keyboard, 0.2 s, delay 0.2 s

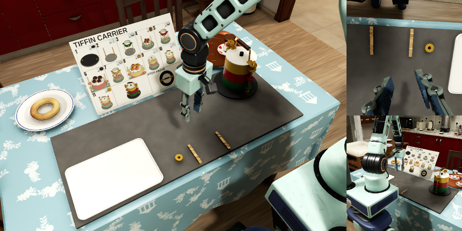R 46 646 569, 0 100 1, -69 1 -72, 42. Base. Camera 829, -2 76 65, 100 2 0

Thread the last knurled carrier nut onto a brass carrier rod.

> a12 f37 s23 q5
